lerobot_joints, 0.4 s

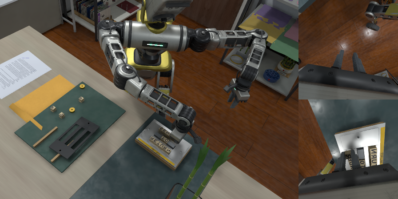R joints 91 -14 -100 48 -74 82 9, 466 129 70, -11 8 -99, 77 -62 -14, 17. L joints 77 100 -73 128 -85 92 -54, 280 400 120, 0 0 -100, -99 -14 0, 28. Torso joints 301. Base. Camera 1073 -147 1075, -63 11 -77, 2 99 13
{"right_j1.pos": 91.3, "right_j2.pos": -14.2, "right_j3.pos": -100.1, "right_j4.pos": 47.7, "right_j5.pos": -74.1, "right_j6.pos": 82.1, "right_j7.pos": 9.1, "right_grip.pos": 16, "left_j1.pos": 77.1, "left_j2.pos": 100.3, "left_j3.pos": -73.2, "left_j4.pos": 128.1, "left_j5.pos": -85.5, "left_j6.pos": 91.9, "left_j7.pos": -53.5, "left_grip.pos": 26, "t1.pos": 301.0, "forward.pos": 0.0, "left.pos": 0.0, "turn_left.pos": 0.0}

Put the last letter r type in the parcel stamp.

{"right_j1.pos": 90.2, "right_j2.pos": -13.8, "right_j3.pos": -100.8, "right_j4.pos": 47.8, "right_j5.pos": -74.7, "right_j6.pos": 81.0, "right_j7.pos": 8.7, "right_grip.pos": 12, "left_j1.pos": 77.1, "left_j2.pos": 100.3, "left_j3.pos": -73.2, "left_j4.pos": 128.1, "left_j5.pos": -85.5, "left_j6.pos": 91.9, "left_j7.pos": -53.5, "left_grip.pos": 26, "t1.pos": 301.0, "forward.pos": 0.0, "left.pos": 0.0, "turn_left.pos": 0.0}
